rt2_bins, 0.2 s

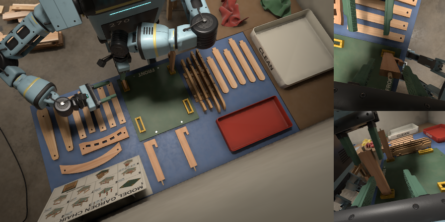R 345 -197 167, -14 96 -24, 99 12 -8, 60. L 287 -126 193, 0 -18 -98, -100 0 0, 61. Base. Camera 782 -126 1112, -25 13 -96, 38 93 3

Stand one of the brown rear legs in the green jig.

0 128 128 128 128 128 128 117 128 128 128 128 128 128 113 128 128 128
